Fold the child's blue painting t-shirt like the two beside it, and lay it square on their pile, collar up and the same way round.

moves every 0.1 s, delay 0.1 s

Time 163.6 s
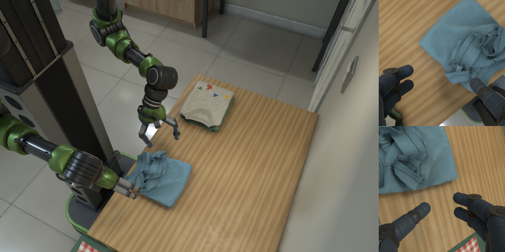C554 R455724352557582501569454444032t500475646i512524647m488524647e359667382 L478722399524594474407515468079t500549646i512452647m488452647e427673487

R511496483499502500500 L513494491503483509500
R511497484499502500500 L513495491502484509500
R511497484499503499500 L512496491502484508500
R510498485 L511496490502485508500
R510498485499502500500 L510497490502486507500
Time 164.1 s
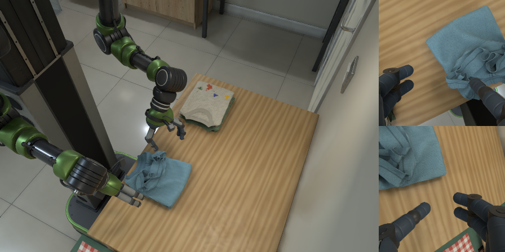C554 R459723345557582498566453442032t500475646i512524647m488524647e365670381 L483720396518597482415506448079t500549646i512452647m488452647e431676480

R510499487499502500500 L510497490502487507500
R510499487499502500500 L509498491502488506500
R509499489 L508498491502489505500
R508499490 L507499492502490505500
R505499494499501500500
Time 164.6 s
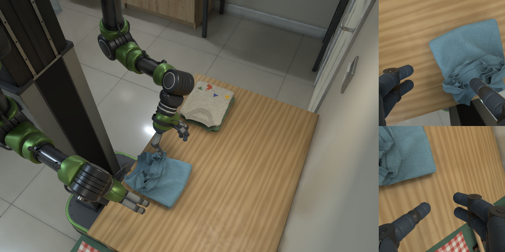C554 R463722340557582496565452441032t500475646i512524647m488524647e371673380 L486720392512599488425501434079t500549646i512452647m488452647e435678474

hold
hold
R500500500
hold
hold
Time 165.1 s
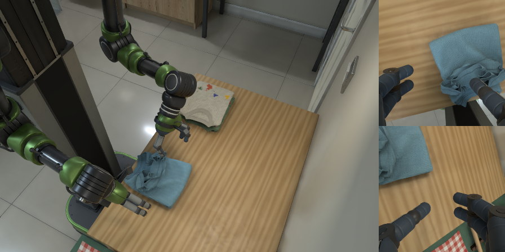C554 R464722339557582495565452441032t500475646i512524647m488524647e372674379 L487720391510599489428500431079t500549646i512452647m488452647e437678472

hold
hold
hold
hold
L499499501
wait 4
L500501500
Re500494501 Le499493501
Re500489501 Le499488502
Re500483501 Le498483502
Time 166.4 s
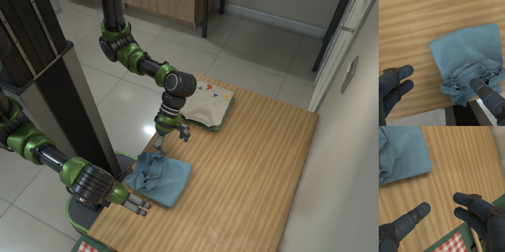C554 R464722339557582495565452441032t500475646i512524647m488524647e372673379 L487720391510599489428500431079t500549646i512452647m488452647e437678472

R499501500e500480501 Le498480502
Re500478501 Le498477502
Re500475500 Le498475502
Re501473500 Le498473502
Re502472499 L499500501e499471501
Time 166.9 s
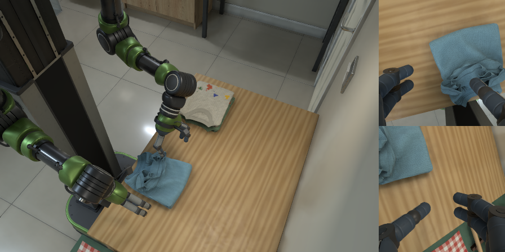C554 R464722339557582495565452441032t500475646i512524647m488524647e372666379 L487720391510599489428500431079t500549646i512452647m488452647e436670473

R500500501e502472499 Le499470501
Re503472498 Le500470500
Re503473498 Le500471500
Re504474498 Le501473499
R499499500e504477498 Le501475499
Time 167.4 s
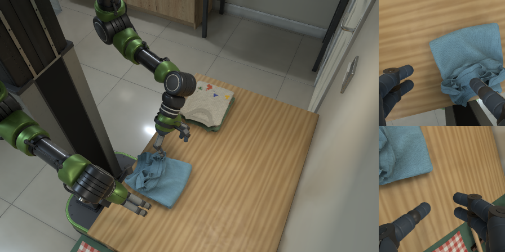C554 R464723339557582495565452441032t500475646i512524647m488524647e373655378 L487720392510599489428500431079t500549646i512452647m488452647e436659473

Re504479498 Le501478499
Re503483499 L500499500e501482499
Re503486499 Le501485499
hold
hold
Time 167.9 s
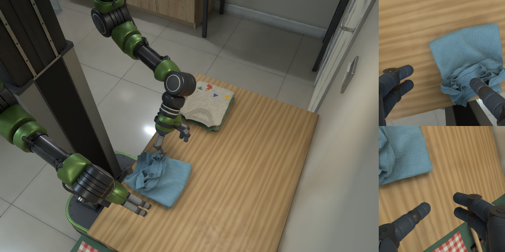C554 R464722339557582495565452441032t500475646i512524647m488524647e374647377 L487720391510599489428500431079t500549646i512452647m488452647e437651472

hold
hold
R504501505504498500500t500504500i500496500m500496500 L499501495500498501500t500497500i500503500m500503500
R509504509507496500500t500506500i500489500m500489500 L498503490501496501500t500495500i500505500m500505500
R515507512511494501500 L497506484502493502500
R518509514513492501500t500506500i500494500m500494500 L497508480502491503500t500495500i500505500m500505500
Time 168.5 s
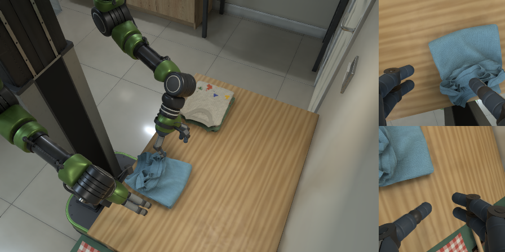C554 R465723340557582498565453441025t500478646i512521647m488521647e376646377 L487720390510599489429499430075t500546646i512454647m488454647e438650472

R520512516515490501500t500506500i500497500m500497500 L497510478502490503500t500495500i500505500m500505500
R520514517517489501500t500506498i500495498m500495498 L497512477502489504500i500505500m500505500
R521515518519488501500t500502500i500499500m500499500 L496513477503489504500t500493499i500505499m500505499
R520516518520488502500 L496514478503488504500t500498500i500502500m500502500
R519517517520487502500 L496515481503487504500
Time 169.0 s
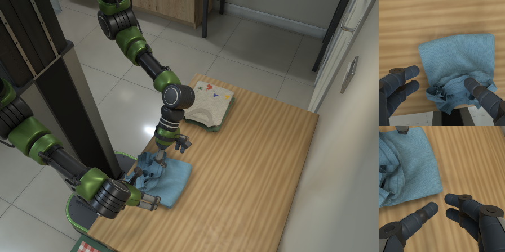C554 R472728346555581522574466441009t500486645i512512646m488512646e387650369 L486724382506600494438499421061t500539645i512461646m488462646e443651467

R517518515521487502500 L497516484503487504500
R514518513520488502500 L498517488503487504500t500501500
R510519511518489501500 L498518492503489504500
R507518511513492501500 L498518496502492502500
R505518510 L498518499
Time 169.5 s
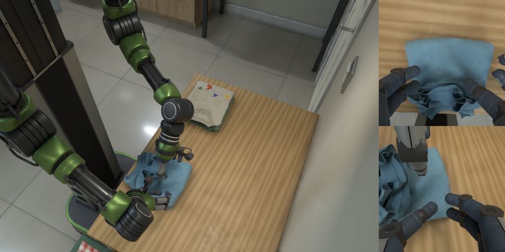C554 R479735353547572551583483448011t500485646i512513647m488513647e404651357 L485731376501600499453500412060t500539646i512462647m488462647e447651461

R504518510 L498519501500498500500
R503518509 L498518502
R501518507 L498518502
R501517505 L498517501
R501515503 L498515501
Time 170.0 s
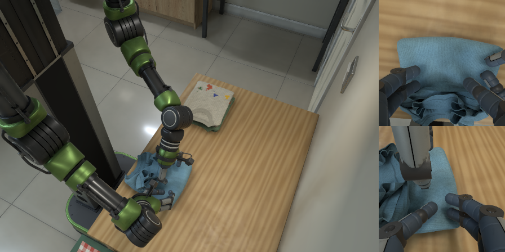C554 R481743356544569558586487450011t500485646i512513647m488513647e413650352 L484738376500600500456501410060t500539645i512462647m488462647e449651459

R500513502 L498513501
R500508501 L498509502
hold
hold
hold
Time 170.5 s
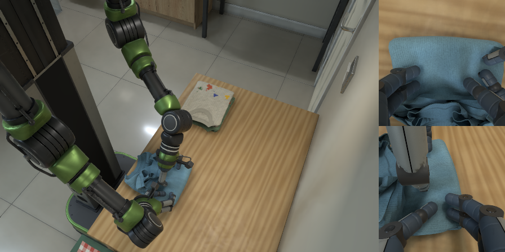C554 R481747357544569558586487450011t500485646i512513647m488513647e416649350 L484743376500600500456500410060t500539645i512462647m488462647e449651458

R500500501
hold
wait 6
Rm500500499
L498499501
L495499502
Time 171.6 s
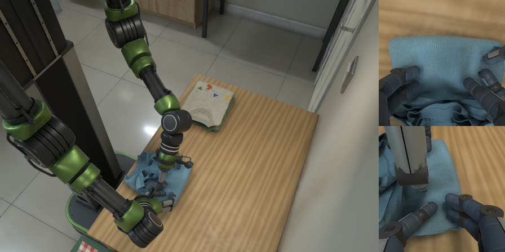C554 R481747357544569557586487450011t500485646i512513647m488513646e417649350 L484743376500600500456500410060t500539645i512462647m488462647e449651458

L492499504
L488499506
Rm500500501 L486499507
L485498508
L484497508
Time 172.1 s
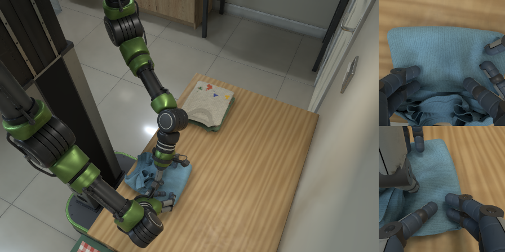C554 R481747357544569557586487450011t500485646i512513647m488513646e417649350 L481743377500600500456500410060t500539645i512462647m488462647e448651460

L483496509
L483494508
L482494509
L481495509
L480496510
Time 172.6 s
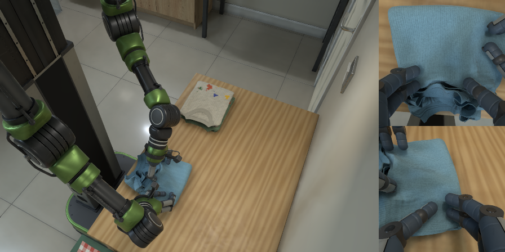C554 R481747357544569557586487450011t500485646i512513647m488513647e417649350 L474741381501600500456500410060t500539645i512462647m488462647e445651466

L479497511
L479499511
L479500511
Rm500501501 L480501510
Rt500501500m500502501 L482502509
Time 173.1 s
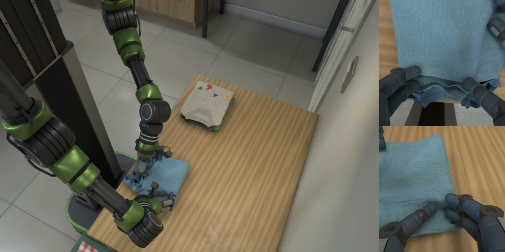C554 R481747357544569558586487450010t500485646i512513647m488511646e417649350 L467741384501600500456501410060t500539645i512462647m488462647e443650472

Rm500503501
Rm500505502 L493501504
hold
R500500500m500506502 L498500502
Rt500500499m500507502
Lt500499500
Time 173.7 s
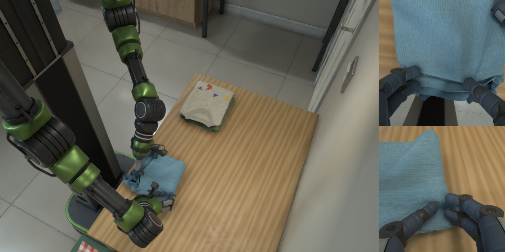C554 R481747357544569558586487450008t500486646i512513647m488510646e417649350 L463741386501600500457500410061t500540645i512462647m488462647e443650475

Rm500508502
Rm500508502
Rm500508502
Rt500500501m500508502
hold
Rm500501501
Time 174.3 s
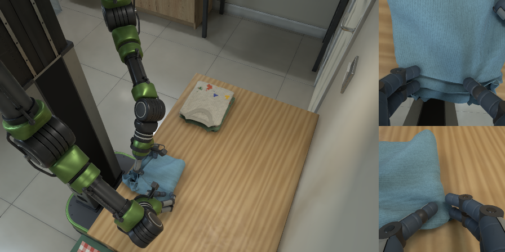C554 R481748357544569557586487450012t500486645i512513647m488517648e417649350 L463741386500600500456500410060t500539646i512462647m488462647e443650476

Rm500496499
Rm500495499
hold
Rt500500499m500497499
hold
hold
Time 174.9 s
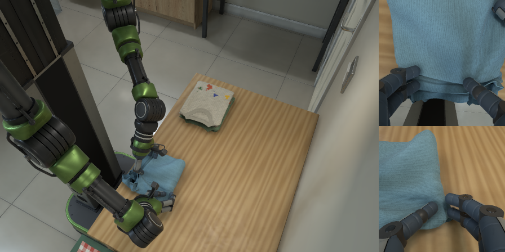C554 R481748357544569557586487450011t500486646i512513647m488514647e417649350 L463741386500600500456500410060t500539646i512462647m488462647e443650475

hold
L499496500
L500492500
L501487500
L502483499
Rt500500501 L502477499
L503472499
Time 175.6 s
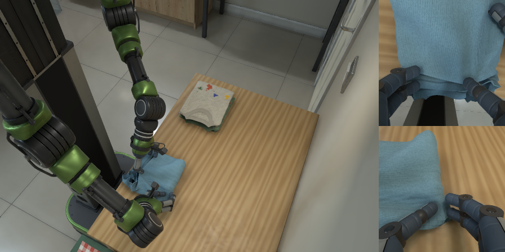C554 R481748357544569557586487450011t500486645i512513647m488513647e417649350 L463738386500600500456500410060t500539646i512462647m488462647e442649476

L504468500
Rt500501500 L506467502
L507467503
L508469504
L508473503
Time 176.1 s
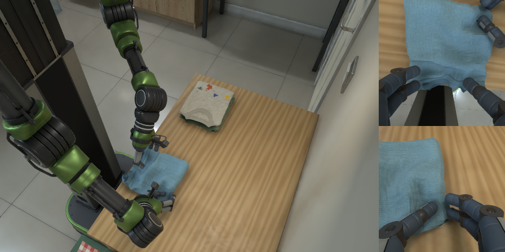C554 R481748357544569557586487450010t500486646i512513647m488513647e417649350 L465727386500600500456500410060t500539646i512462647m488462647e441649479

L507479503
L505486503
hold
hold
L500499501
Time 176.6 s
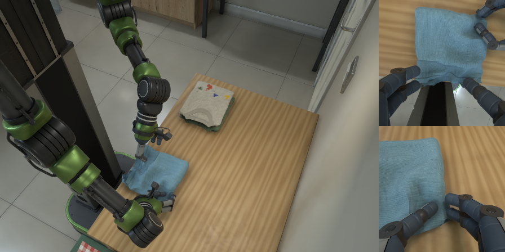C554 R481748357544569557586487450010t500486646i512513647m488513647e417649350 L468719387500600500456500410060t500539646i512462647m488462647e439648480

hold
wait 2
R499497500 L503500502499503500500t500495500i500505500m500505500
R499495500 L507500503498507499500
R499493501 L511500504497511499500t500495500i500505500m500505500
R500491501 L513500505496514498500t500495500i500505500m500505500
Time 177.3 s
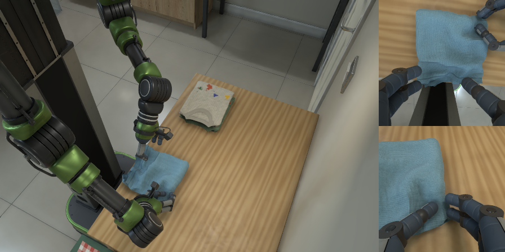C554 R481747357544569557586487450010t500486646i512513647m488513647e416649350 L469719387500600500455500411056t500537646i512464647m488464647e439648479

R499490501 L515501506496516498500t500493499i500505499m500505499
R499490501 L516502506495517498500t500498500i500503500m500503500
R499490500 L517503506495518498500t500493498i500505499m500505499
R500491500t500496500i500504500m500504500 L517504505495519498500t500501500i500500501m500500501
R500491500499501500500t500488500i500512500m500512500 L518504505495521497500i500499500
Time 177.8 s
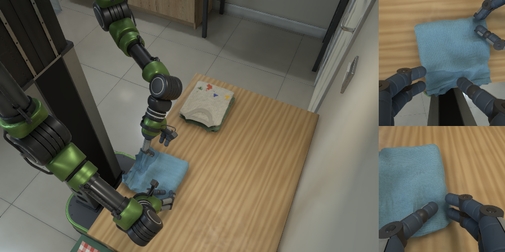C554 R481744357544569557586487450010t500486646i512513647m488513647e413650352 L475720389502600493437496423042t500529645i512471646m488471646e437649476

R499492500498501501500t500483500i500516500m500516500 L518505505495522497500t500504501
R499492499496501502500 L518506504494523497500m500499500
R498492498495501502500m500508500 L517507503494523497500
R498492497495501502500 L517508503494523497500
R497493497494501502500 L517509502494524497500
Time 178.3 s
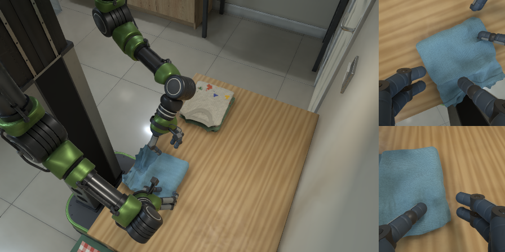C554 R481741356543572555585487450042t500469646i512529647m488528647e410650354 L482722390503599485417494445044t500531645i512470646m488470647e438650471

R498494496494501503500 L516509501494524497500
R498495497494502503500 L515510500494525497500
R498496497494502504500 L514510499494524498500
R499497499494501505500 L513510498494523498500
R500498500494501508500 L512511497495522499500
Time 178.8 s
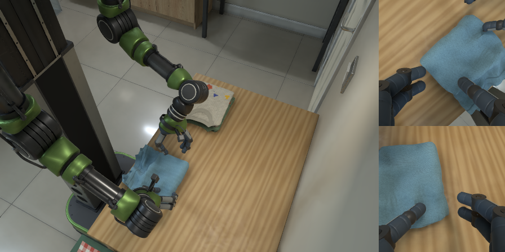C554 R480739355542577548585486449044t500469646i512530647m488530647e407651356 L489726390500597476403494475044t500531645i512470646m488470647e443651464

R500499501494501510500 L511512496497520500500
R501500502494501511500 L511514495498519501500
R502501502494501512500 L509515495498518501500
R502502503495501512500 L508516494498517501500
R502503503495501512500 L507516494498516501500
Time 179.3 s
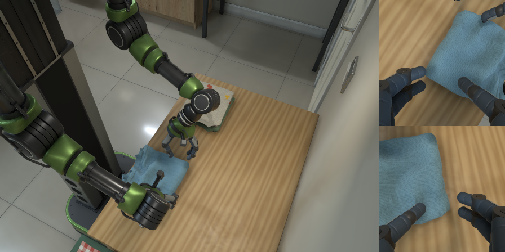C554 R481739355532586541586493449044t500469646i512530647m488530647e408651356 L493731389493596472400493502044t500531645i512470646m488470647e452651456

R502503504495501511500 L506516493498515501500
R503503504495500510500 L505516493498514501500
R502504504496500510500 L504516493498513500500
R503504504496500509500 L503515494498512500500
R503504504497501508500 L503514494499511500500
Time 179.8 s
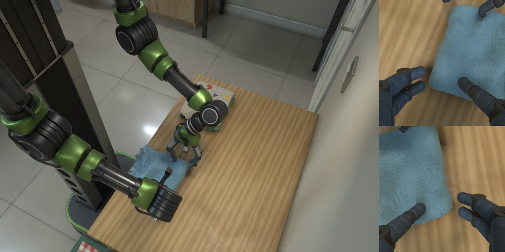C554 R481740356519592535586502448044t500469646i512530647m488530647e414650355 L496737386486595472403492523044t500531645i512470646m488470647e461650449

R502503504497501507500 L502512494499510501500
R501502503
L500504498
hold
hold
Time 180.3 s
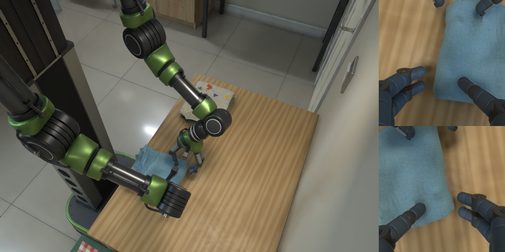C554 R482742357511594532585508447044t500469646i512530647m488530647e419649354 L497742384482594472406492534044t500531645i512470646m488470647e467648443

hold
hold
hold
R503505500 L500504501
R505510500 L500509502
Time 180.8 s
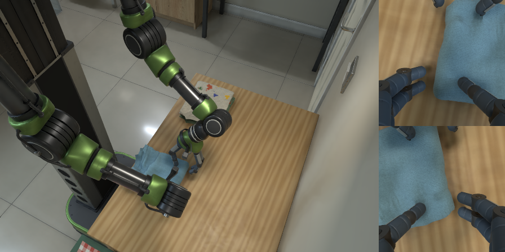C554 R482742357511594531585508447044t500469646i512530647m488530647e419649354 L497742384482594472406492534044t500531645i512470646m488470647e467648443

R505513500 L500513503
R502514500 L500514502
R501513500 L500514501
R499512500 L499512501
R499510500 L499510501
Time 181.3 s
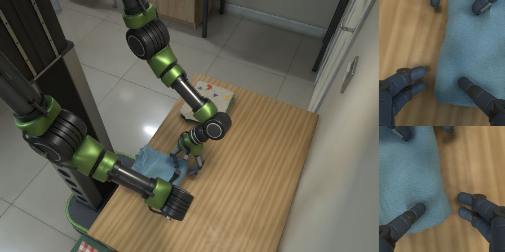C554 R484747357511594532585508447044t500469646i512530647m488530647e424648352 L497747384482594472406492534044t500531645i512470646m488470647e469647441

R499507500 L499507501
R499505501 L499505500
R499503501
R499502501 L499502500
hold
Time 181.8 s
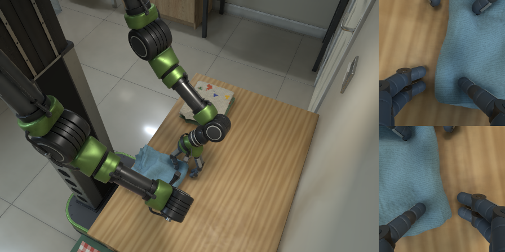C554 R484749357511594531585508447044t500468646i512530647m488530646e426647352 L497749384482594472406492534044t500531645i512470646m488470646e471646439

Rt500501499
hold
hold
R499501501500500501500t500502500i500498499m500499500 L498501501t500498500i500501500m500501500
R498501501t500507499i500494499m500495500 L497501502501500501500t500493498i500505499m500505499
R497501502501500502500t500515496i500488497m500489498 L496501502t500484495i500512497m500512497
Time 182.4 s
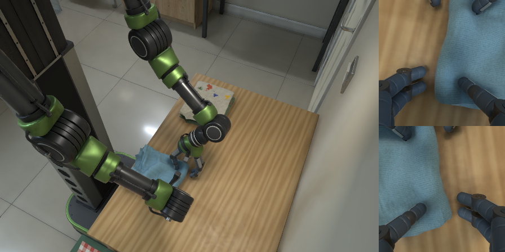C554 R484750357511594531585508447042t500470645i512529646m488529646e426647352 L497750384482594472406492534043t500531645i512470646m488471646e472646439

R496501502t500518495i500486497m500485497 L495501502501500502500t500481495i500515497m500515497
R496500503501500502500t500522491i500481494m500481494 L496500501501500502500t500477492i500519495m500519495
R496499502501500502500t500512496i500488497m500488497 L496499501t500482494i500516496m500516496
R496499502501500502500t500502501i500496500m500496500 L496499502501500502500t500489497i500511498m500511498
R497499502501500502500t500496504i500501502m500501502 L496499502t500497501i500504500m500505500
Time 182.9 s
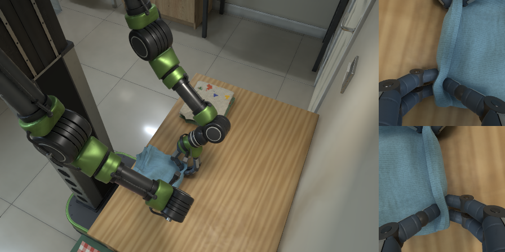C554 R483750357508594532584510447005t500490639i512512643m488513643e427647351 L496750385480594474407490534004t500509639i512488643m488488643e472646439

R497499502501500502500m500501502 L496499502501500502500t500500502i500501501m500502501
R497500502501500502500t500499502m500500501 L496500502501500502500t500500502
R496500502i500499501 Lt500502502i500500501m500500501
R496500502501500502500t500503500i500497500m500497500 L497500501501500502500t500507503i500496502m500496502
R496499503t500506498i500494499m500494499 L497499501t500503502i500499501m500499501
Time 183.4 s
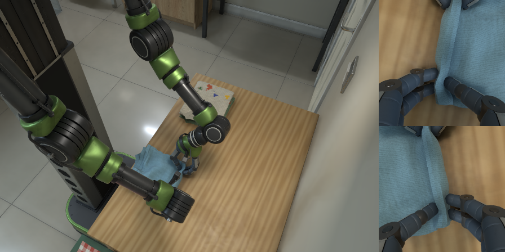C554 R482750358506594534584513448010t500487643i512513645m488514645e428646351 L495750385478594475407487534007t500511643i512487645m488487645e473646438

R497499503501500502500t500508497i500492498m500492498 L496499502501500502500t500498500i500502500m500503500
R497499503t500510496i500491497m500490497 L495500502t500492497i500506498m500506498
R497500502501500502500 L496500502501500502500t500495498i500505499m500505499
Rt500508497m500493498 Lt500497499
R498500501t500507498i500494498m500494498 L498499501t500499500i500502500m500502500
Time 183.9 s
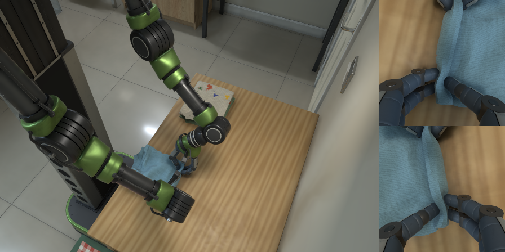C554 R481750359504594535584516448004t500490642i512510645m488511645e429646351 L493750385475594476407484534005t500510643i512488645m488488645e473645437

Rt500506498i500495498m500495498 Li500501500
Rt500508497i500493498m500493498 Lt500497499i500502499m500503499
Rt500513494i500489496m500489496 Lt500494498i500504498m500505498
Rt500517492i500486494m500486494 Lt500492497i500506498m500507498
Rt500523487i500481491m500481491 Lt500487494i500510496m500511496
Rt500523486i500480490m500480490 Lt500484492i500513495m500514494
Rt500524486m500479490 Lt500482490i500515494m500515493
Ri500480490 Lt500481490m500516493
Li500515493
Lt500480489i500516493m500516493
hold
Lt500479488i500517492m500517492
hold
Lt500478488i500518492m500518492
Lt500478487m500518491
Lt500477487i500519491m500519491
Lt500477486
Lt500476486
Lt500476485i500520490m500520490
Lt500475485
R499499501
R498496501499500499500 L499497501499500499500
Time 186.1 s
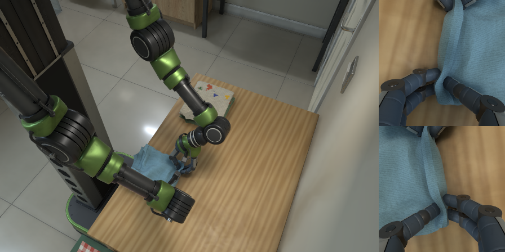C554 R481750359503594535584517448002t500491642i512509645m488511645e429646351 L493750386475594476407484534002t500509643i512490645m488490645e473645437

R498493501499500497500 L499493501498500497500
R497490501498500496500 L498490501498500496500
R497487501497500494500 L498486501497500495500
R497484502497500494500 L497484501497500494500
R497482502497500493500 L497482501496500493500
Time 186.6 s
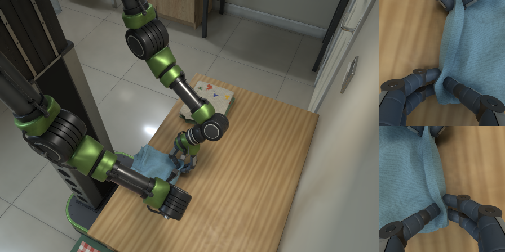C554 R480747359507594533584512447002t500491642i512509645m488511645e423648353 L493747386479594474407488534002t500509643i512490645m488490645e469647441

R497480502497500492500 L497481501496500492500
R497480502496500492500 L497480502496500492500
R497478502496500491500 L497478502496500491500
R497477502495500491500 L497476502496500491500
R496475502495500490500 L496475502495500490500
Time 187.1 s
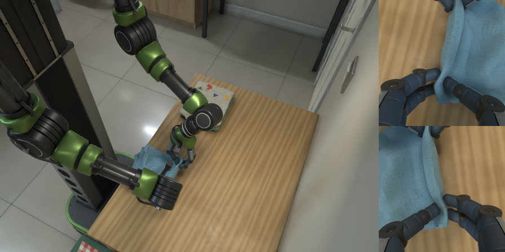C554 R480740359516594529585502447002t500491642i512509645m488511645e411651357 L492740386488595470406499534002t500509643i512490645m488490645e459650450

R496473502495500489500 L496473502494500490500
R495472502495500489500 L495472503494500489500
R495471502495500488500 L495471502494500488500m500521490
R496470502494500488500 L496470502494500488500
R496469502494500488500 L496469502494500488500
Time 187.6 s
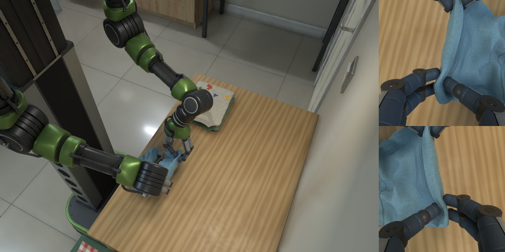C554 R478729360531593522584484448002t500491642i512509645m488511645e397651361 L491729386502593462407516534001t500508643i512490645m488490645e449651459

R497469502494500489500 L497469502495500489500
R497469501495500489500 L497469502495500489500
R498468501495500489500 L498468501495500489500
R498468501495500489500 L498468501495500490500
R498468501495500490500 L498468501495500490500m500521489
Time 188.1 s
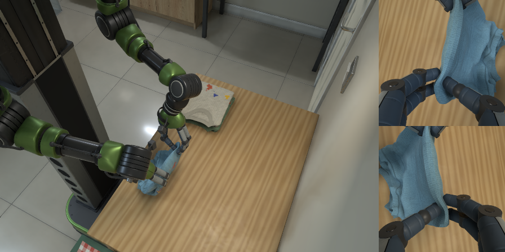C554 R478717360544588515580468449002t500492642i512509645m488511645e386650364 L491717387516588456411532532001t500508643i512490645m488490645e441650468

R498469501495500491500 L498469501495500491500
R498469501496500491500 L498469501495500491500
R498470501496500492500 L498470501496500492500
R500471500497500492500 L499471500496500492500
R500473500497500493500 L501473500497500493500
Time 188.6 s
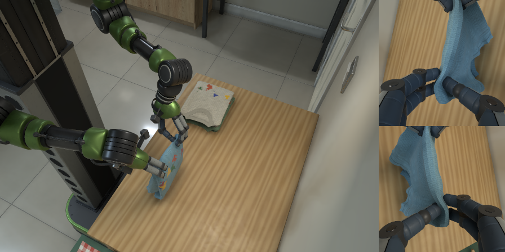C554 R478705360555583509576456452001t500492642i512509645m488511645e377648365 L491705387526583451416544530001t500508642i512490645m488490645e436649475

R502474500497500493500 L502474499497500494500
R502475499497500494500 L502475499497500494500
R502477499497500495500m500478489 L502477499497500495500
R502479499498500495500 L502479500498500495500
R502481499498500496500 L502481499498500496500
